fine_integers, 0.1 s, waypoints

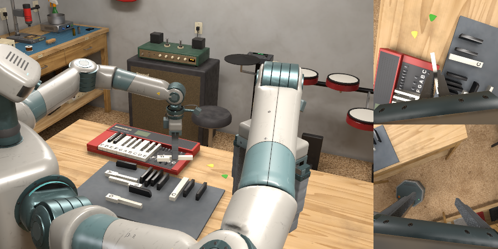R 387 -480 1272, 0 0 -100, 0 -100 0, 128. L 712 223 949, 0 -1 -100, -60 -80 0, 11. Base. Camera -162 -900 1776, 57 69 -44, 78 -63 2
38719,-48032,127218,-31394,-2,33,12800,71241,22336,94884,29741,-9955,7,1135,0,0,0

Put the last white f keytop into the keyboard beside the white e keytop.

38688,-47941,127251,-31406,1,23,12800,71446,30094,94881,31368,571,16,34,-4,-21,-6
